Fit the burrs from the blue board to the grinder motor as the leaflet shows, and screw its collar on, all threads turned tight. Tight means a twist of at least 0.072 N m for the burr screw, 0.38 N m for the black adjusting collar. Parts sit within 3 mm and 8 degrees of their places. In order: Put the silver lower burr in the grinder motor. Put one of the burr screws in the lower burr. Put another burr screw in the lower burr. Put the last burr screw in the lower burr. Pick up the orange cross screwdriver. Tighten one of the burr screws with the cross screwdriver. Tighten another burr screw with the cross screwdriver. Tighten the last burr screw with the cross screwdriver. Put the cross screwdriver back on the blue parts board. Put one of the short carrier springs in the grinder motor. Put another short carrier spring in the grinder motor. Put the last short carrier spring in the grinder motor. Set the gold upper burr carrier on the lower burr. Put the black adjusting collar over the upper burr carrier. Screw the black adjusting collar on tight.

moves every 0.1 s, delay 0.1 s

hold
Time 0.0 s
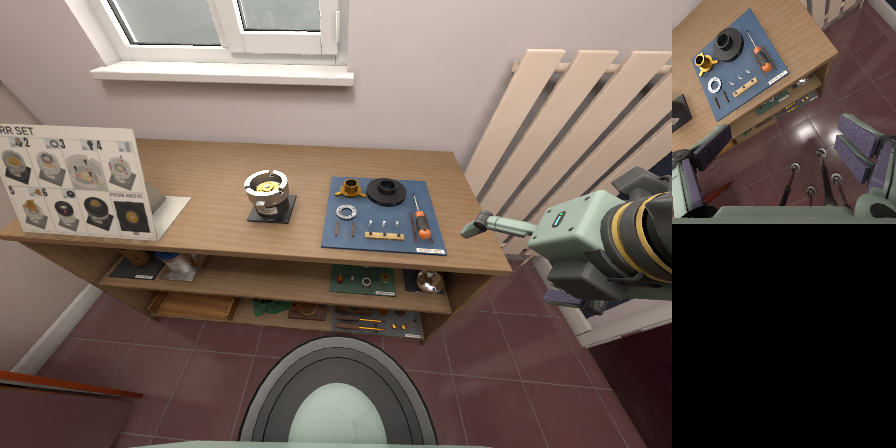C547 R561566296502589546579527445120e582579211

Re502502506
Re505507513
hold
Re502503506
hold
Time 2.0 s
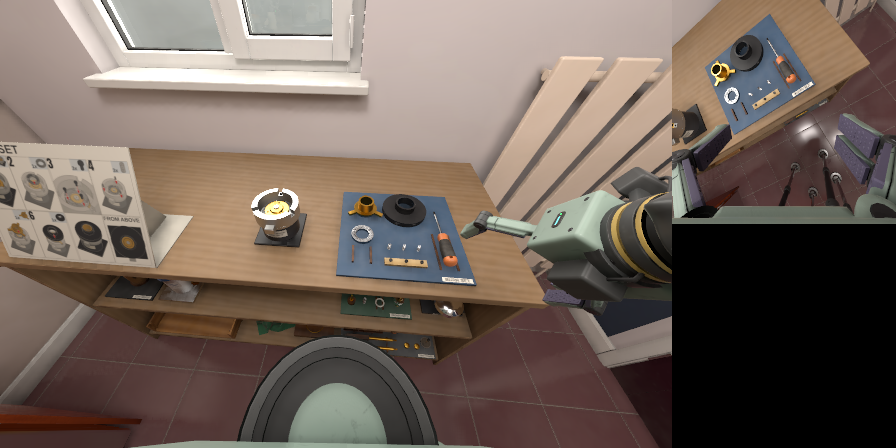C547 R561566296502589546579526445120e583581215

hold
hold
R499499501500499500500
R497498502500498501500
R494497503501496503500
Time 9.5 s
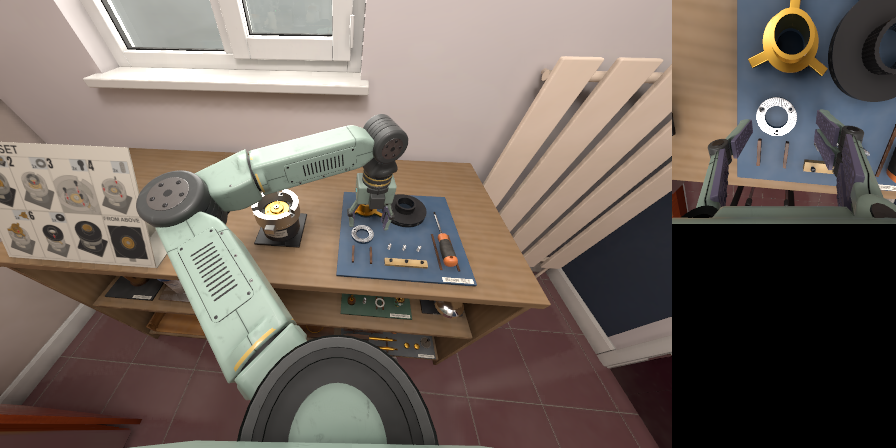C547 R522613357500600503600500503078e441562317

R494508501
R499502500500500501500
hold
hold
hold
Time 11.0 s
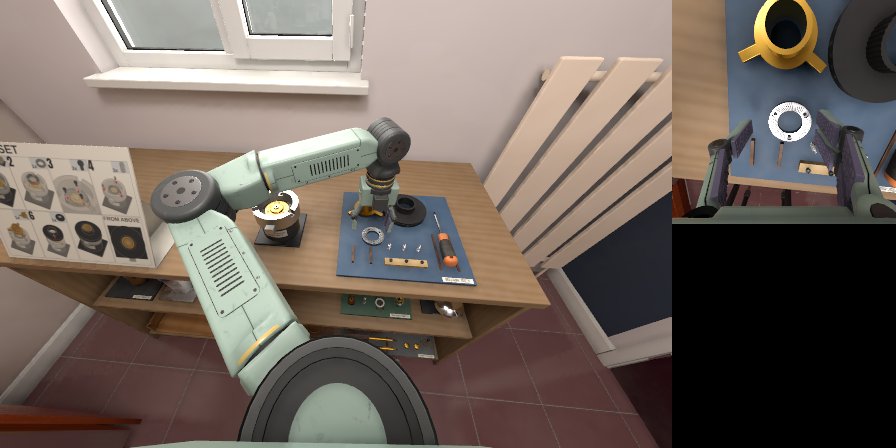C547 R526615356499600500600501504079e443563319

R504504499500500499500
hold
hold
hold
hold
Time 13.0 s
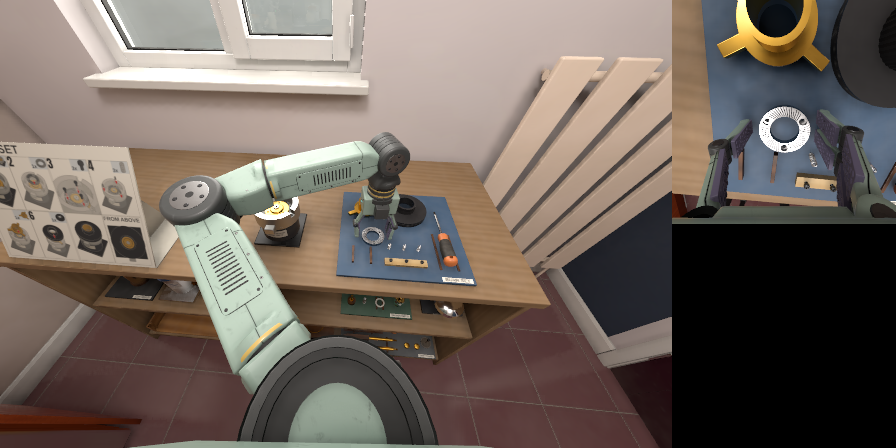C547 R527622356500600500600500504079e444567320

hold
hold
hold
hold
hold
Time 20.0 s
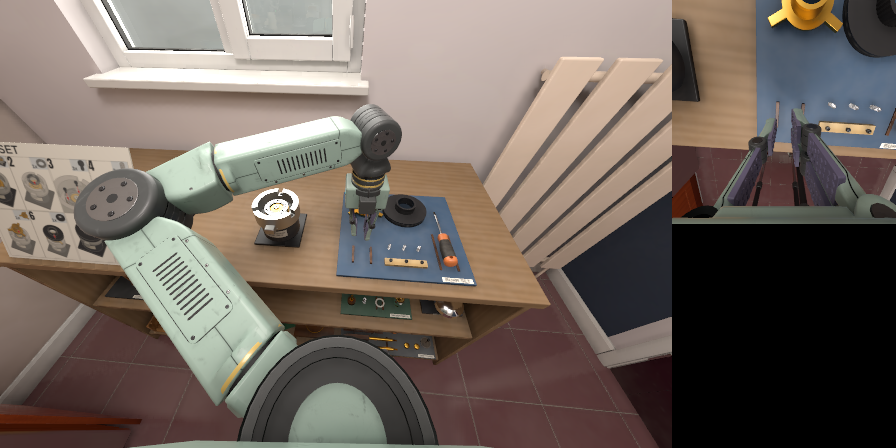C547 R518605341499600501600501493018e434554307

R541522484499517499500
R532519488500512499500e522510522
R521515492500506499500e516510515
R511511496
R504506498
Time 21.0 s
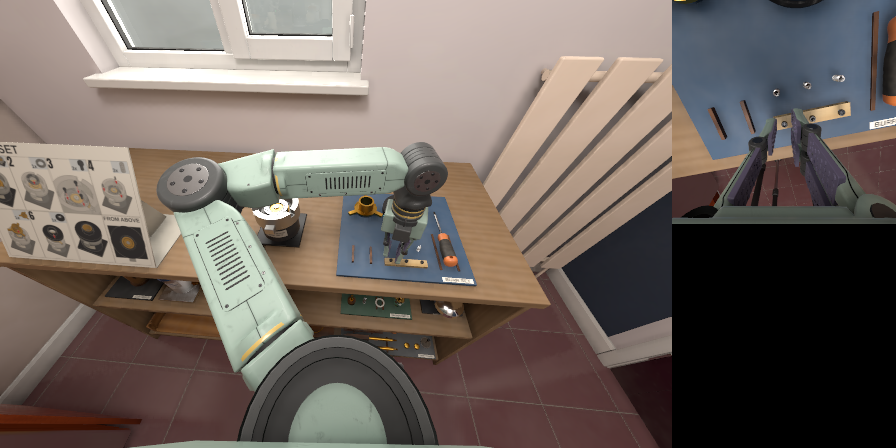C547 R537616334500600500595500470018e447559321

hold
hold
hold
R500503501
R501506501
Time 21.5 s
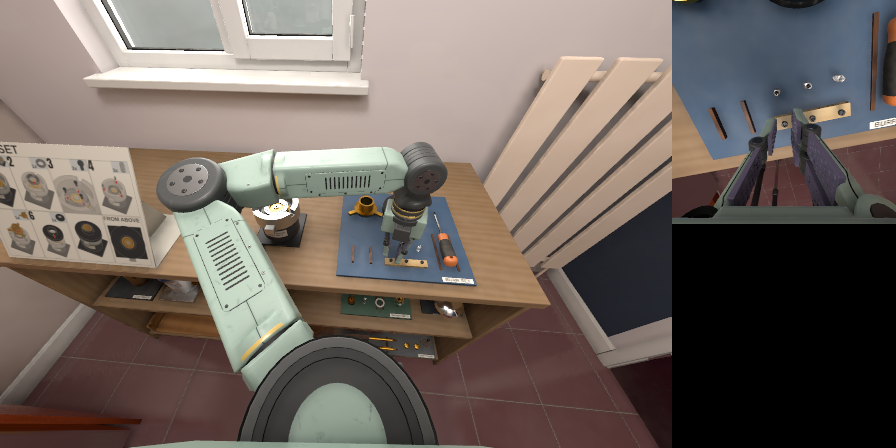C547 R537616334500600500595500470018e447559321

R501507501
R501506500
R500505500
R500504500
hold
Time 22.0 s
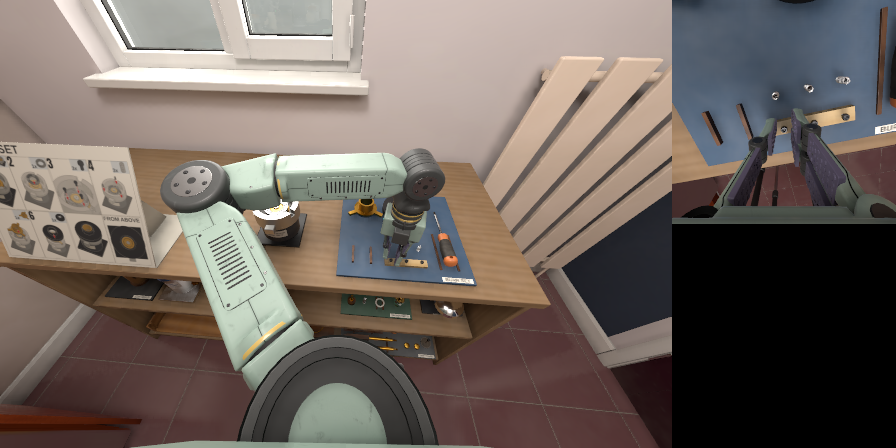C547 R537619334500600500595500470018e447560322

hold
R500500500500500500482
hold
hold
hold
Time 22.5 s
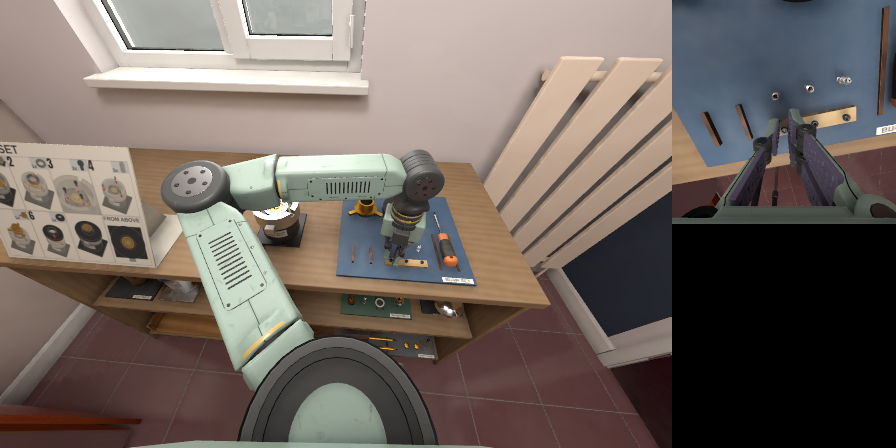C547 R537620334500600500595500470008e447561322

hold
hold
hold
hold
R500492500
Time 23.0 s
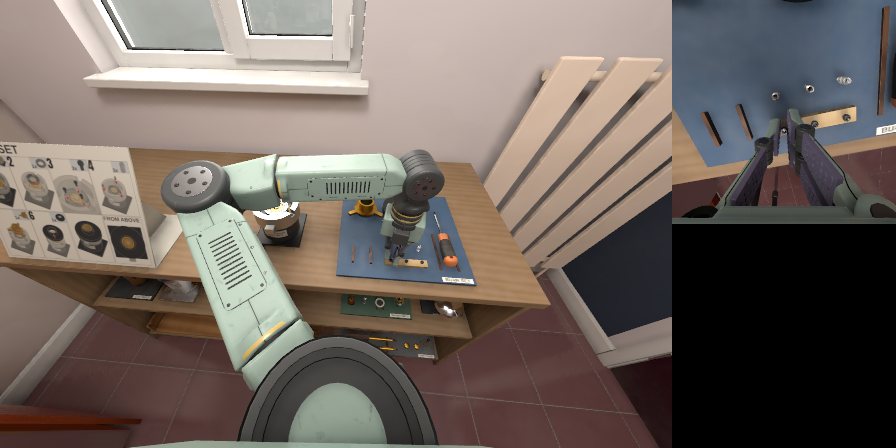C547 R537620334500600500595500470007e447561322

R499483500
R493480502
R486480505
R473479509
R461477513
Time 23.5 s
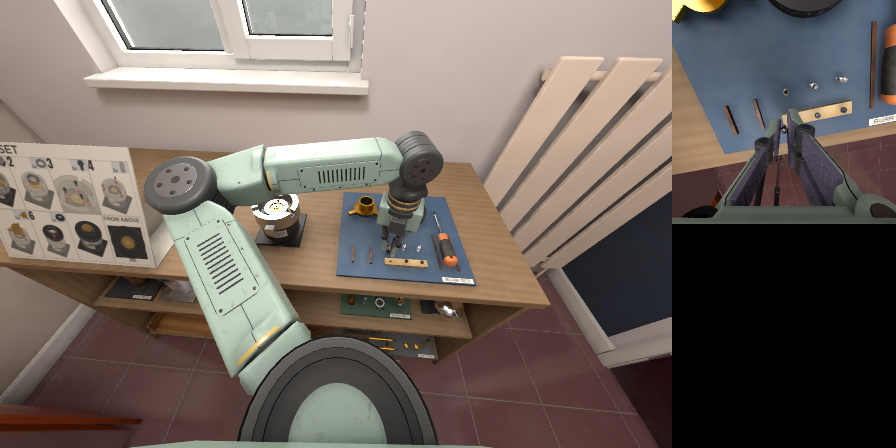C547 R532611336500600500595500470007e445557319

R452475516
R446475519e470491464
R444477519e474486462
R443477519e478490465
R443479519e483485465
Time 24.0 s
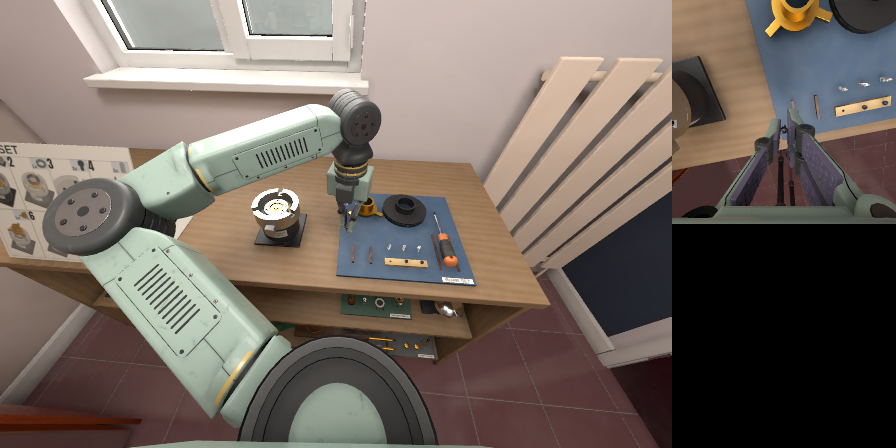C547 R505597345501600500595499470007e429554301

R442481520e487483467
R441482521
R440484521
R441490520e493499484
R445496518e497490484
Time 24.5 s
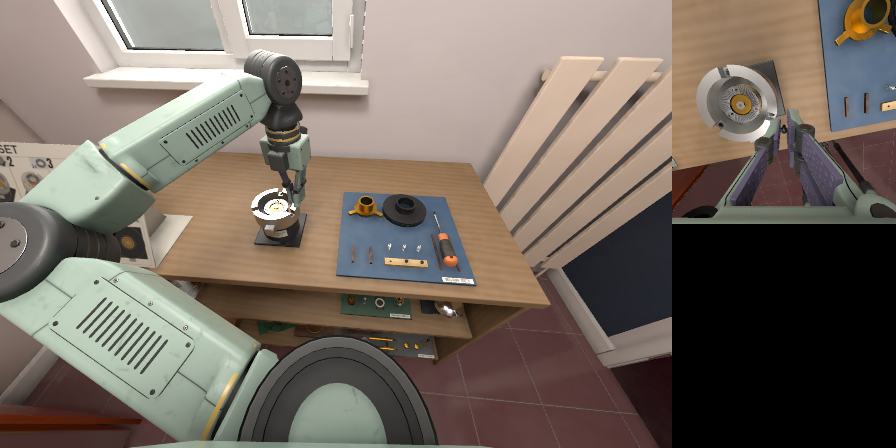C547 R473587356501600500595499470007e422549286

R455505515e497495489
R466514512
R481518508
R493516504
R499509501
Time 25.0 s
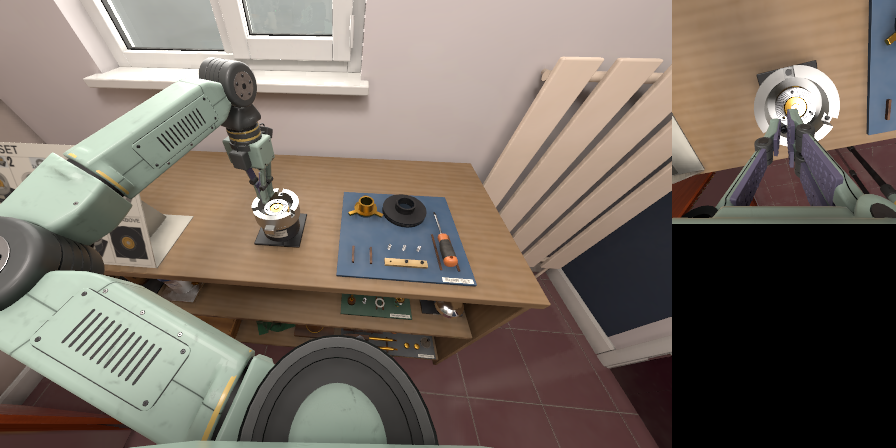C547 R454592363501600500595499470007e420550281

hold
hold
hold
hold
hold
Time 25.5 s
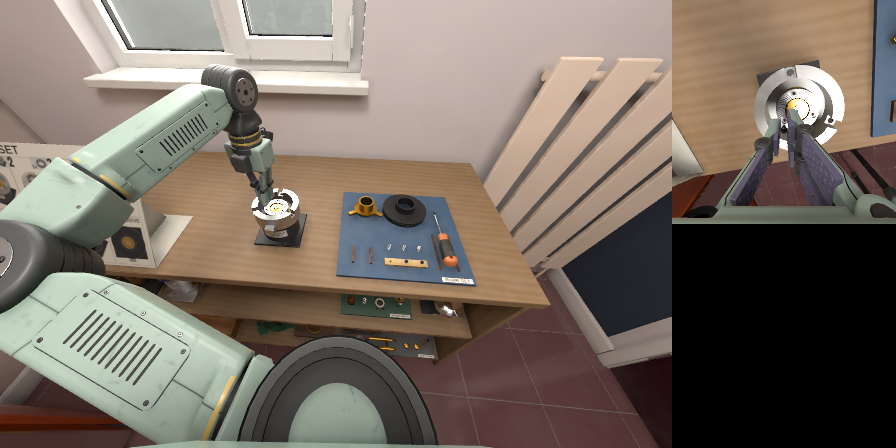C547 R454594363500600500595500470007e419551281

hold
hold
hold
hold
R500504500
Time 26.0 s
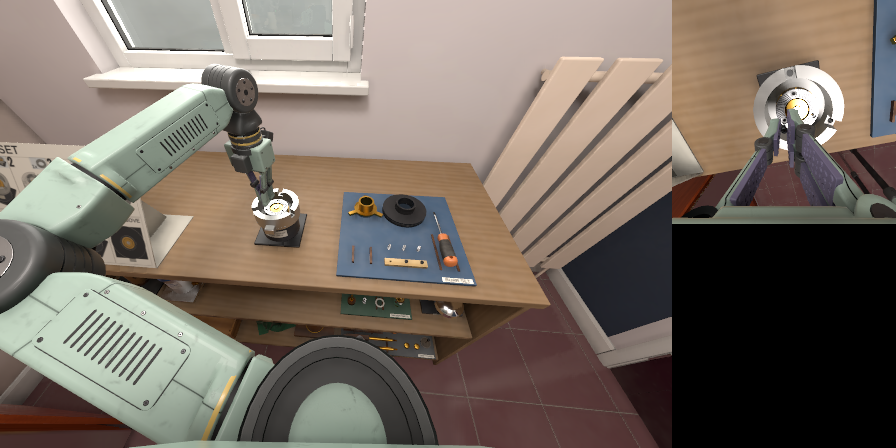C547 R454594363500600500595500470007e419551281

R501508500
R501510500
R500509500
R500508500
R500507500
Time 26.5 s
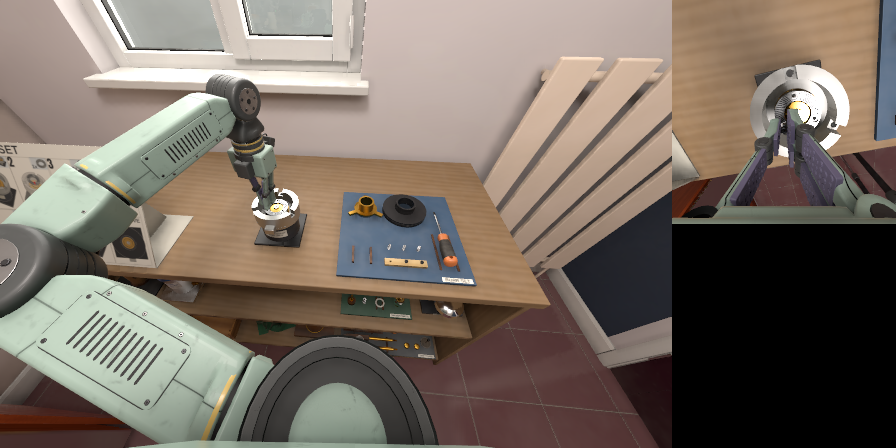C547 R454598363500600500595500470007e419553281

R500506500
R500505500
hold
hold
hold
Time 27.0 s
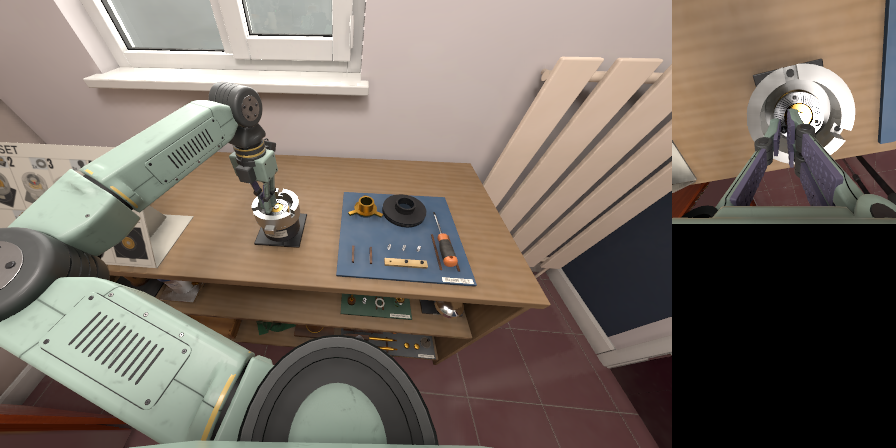C547 R454601363500600500595500470007e418554281

R500500500500500500510
R500500500500500500507
hold
hold
hold
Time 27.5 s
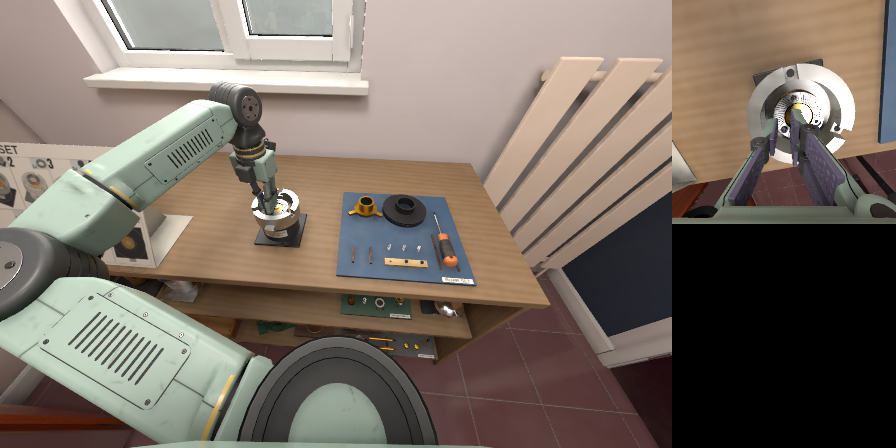C547 R454601363500600500595500470015e418554281

hold
R500492500
R501484499
R508481497
R517484494500501500500
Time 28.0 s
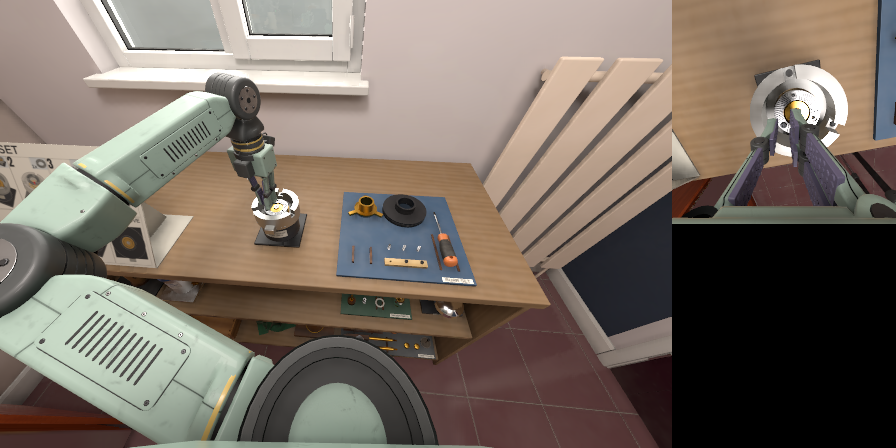C547 R455596362500600500595500470015e419552281

R532489489
R543494485500501500500
R552500482500502500500
R554504481500502500503
R555506481499502500503
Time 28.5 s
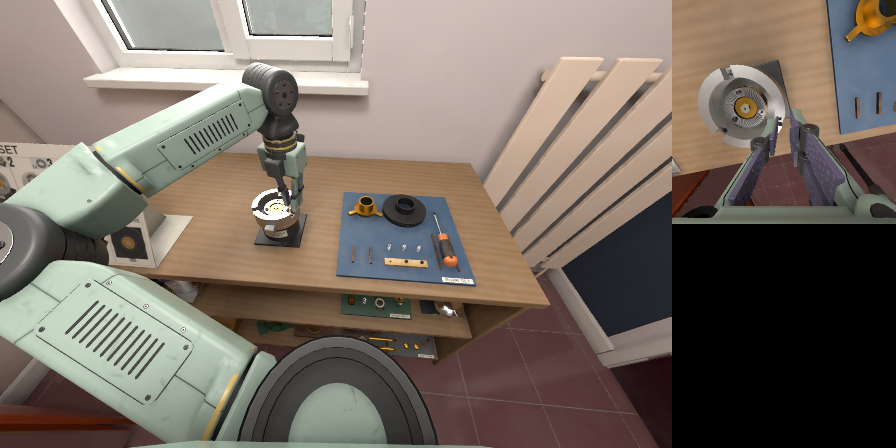C547 R476593355500600501594501467015e421547284

R556508481499503499500
R556510481500503499500
R557512480500503499500
R555513480
R555514481500502499500e522511537
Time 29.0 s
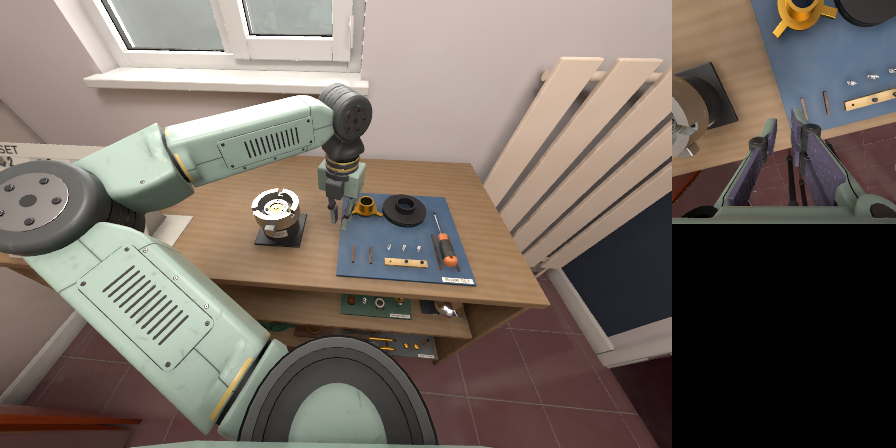C547 R506598344499600500593501463018e429543295

R554515482500503499500e525515540
R553517482500503499500e531506537
R551519482500502500500
R549521483
R539521487500501499500
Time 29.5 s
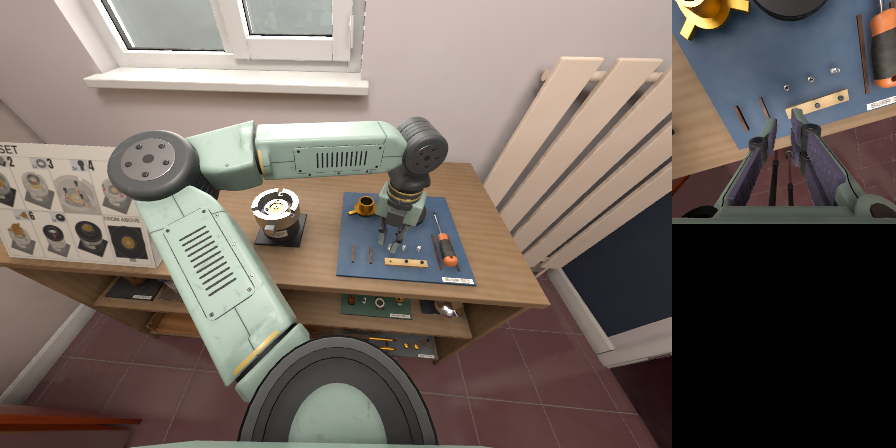C547 R535607334499600500591501459018e445545314

R529521490
R516517494
R507513497
hold
R500502500
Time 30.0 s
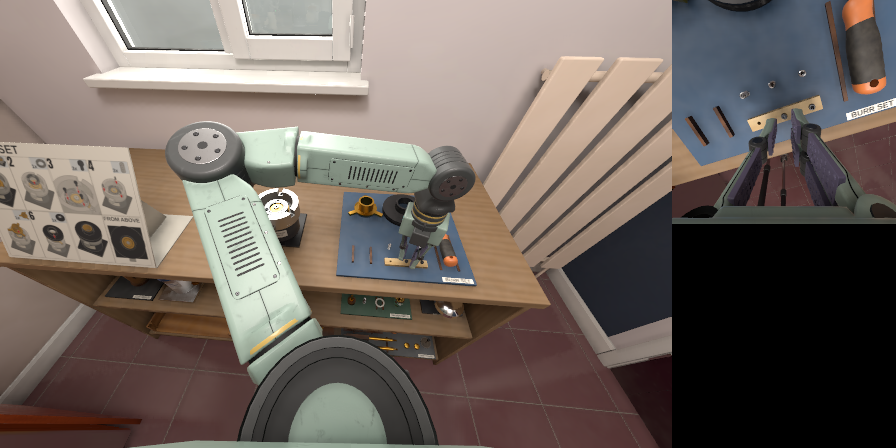C547 R546616330499600500591501458018e456546323

hold
hold
hold
hold
hold
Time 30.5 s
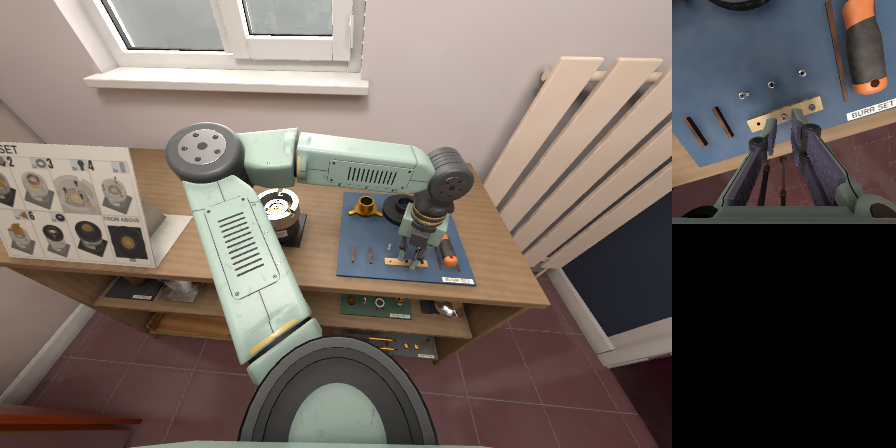C547 R546616330500600500591500458018e456546323

hold
hold
R500503500
R500506500
R500507500
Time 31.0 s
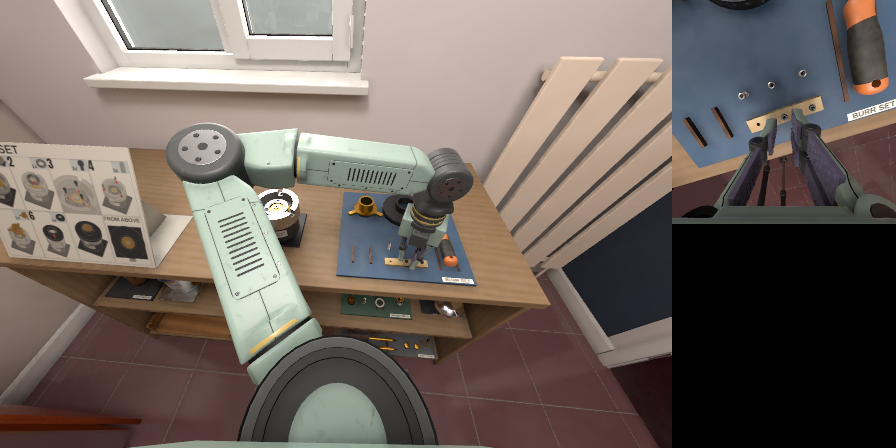C547 R546617330500600500591500458018e456547323

R500506500
R500505500
R500504500
hold
hold
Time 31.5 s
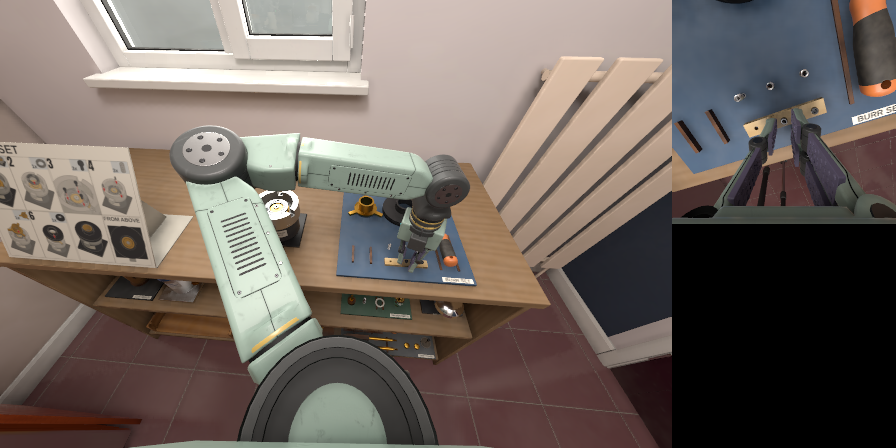C547 R546620330500600500591500458018e456548324

R500500500500500500482
hold
hold
hold
hold
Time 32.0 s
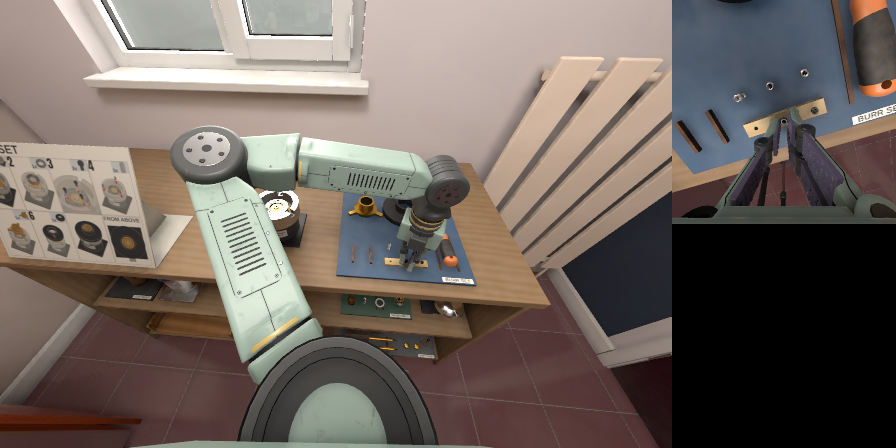C547 R546620330500600500591500458008e456548324

hold
hold
hold
R500491500
R499482501
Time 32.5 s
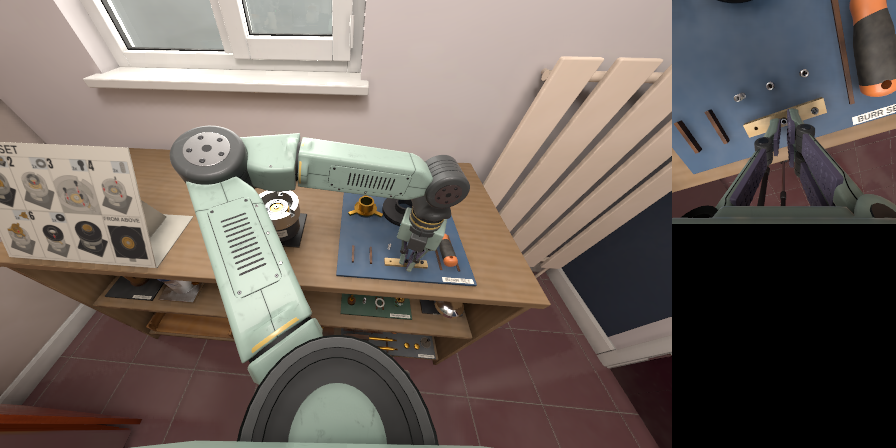C547 R546619330500600500591500458008e456548324

R491475504
R482473508
R468473514499501500500
R456475519
R448477523500501500500e464507471
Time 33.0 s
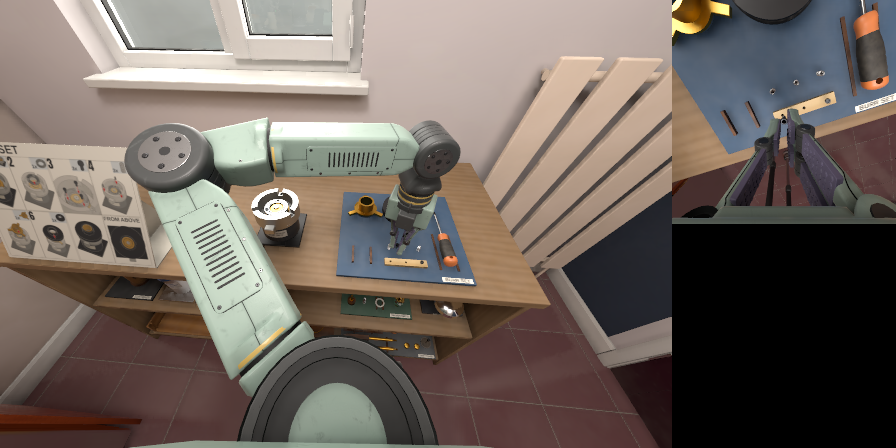C547 R535605335501600500590500457008e449544317

R445479524
R444482525500501501500
R444484525
R442485526500501501500
R443487525500501501500
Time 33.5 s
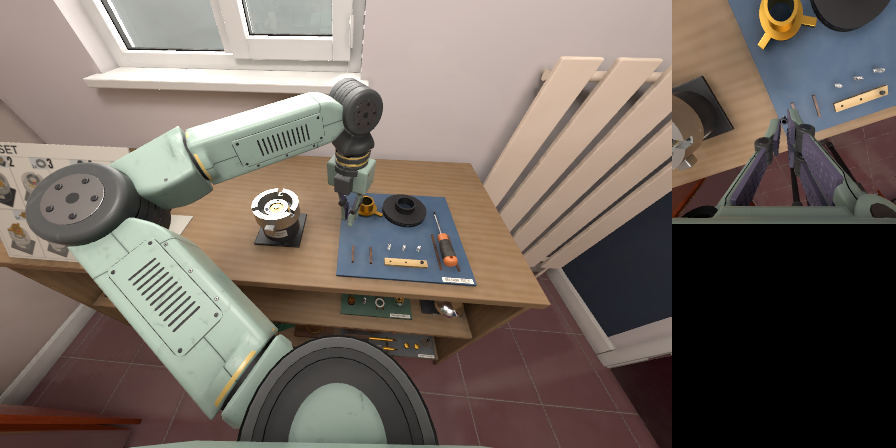C547 R505595348501600500590499456008e431548301

R442488526500501501500
R442490526500501501500
R442493526500501501500e493495484
R443496526e496491486
R451501522501501501500e497497492
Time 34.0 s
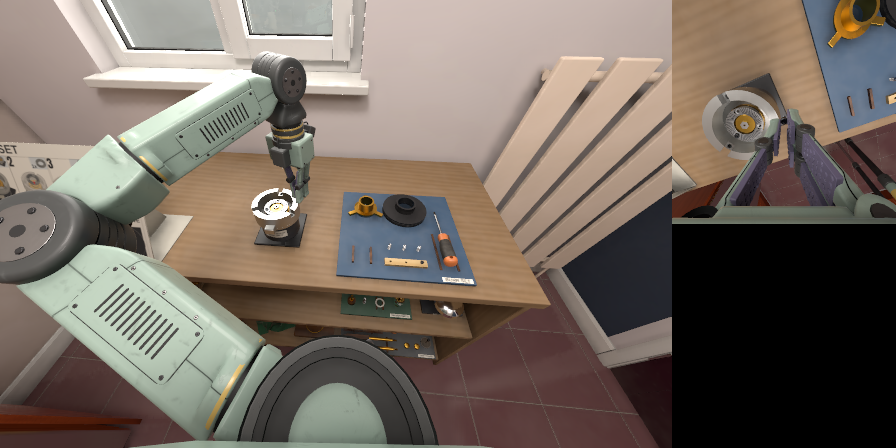C547 R474589362501600499589499454008e424549291

R461507518
R476512511
R489513505
R497508502
hold
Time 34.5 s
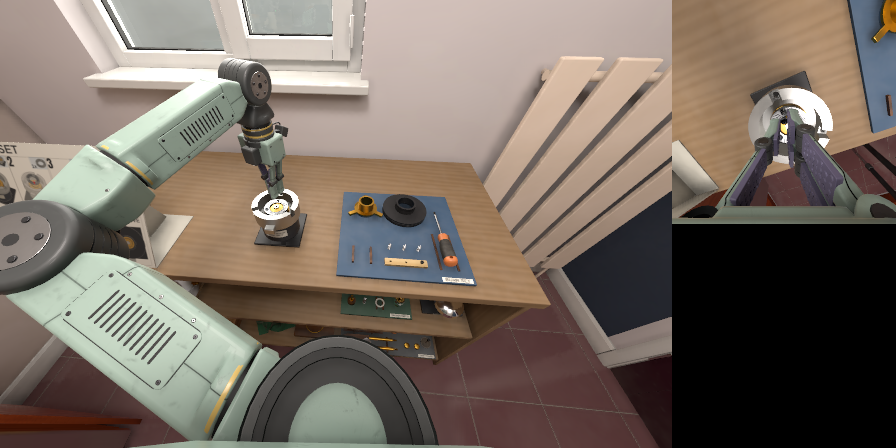C547 R459594369500600500589500454008e422551288

hold
hold
hold
hold
hold
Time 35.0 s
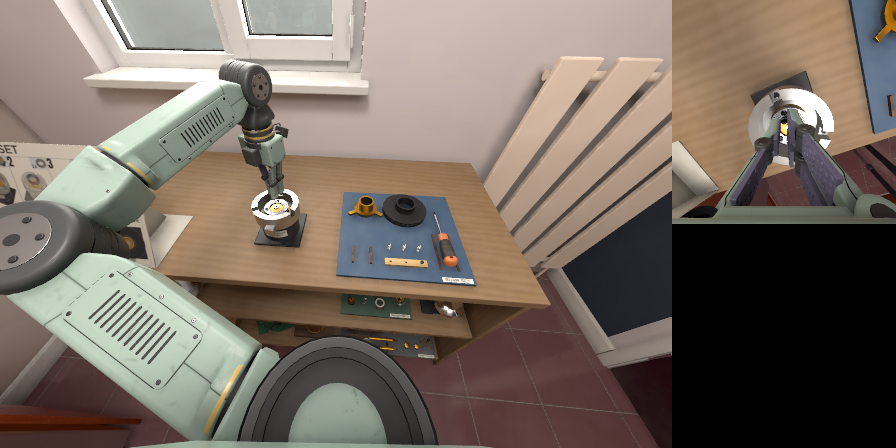C547 R459594369500600500589500453008e422551288

hold
R500504500
R500508500
R500510500
R500510501
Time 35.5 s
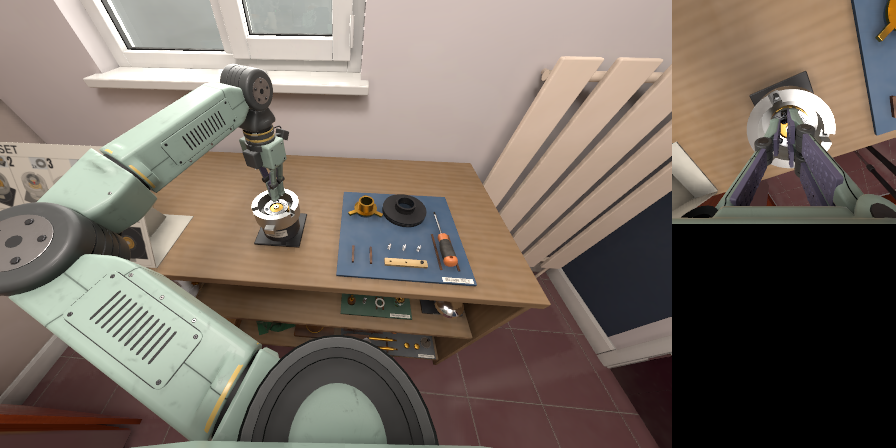C547 R459596369500600500589500453008e422552288

R500509500
R501507500
R500505500
R500504500
hold
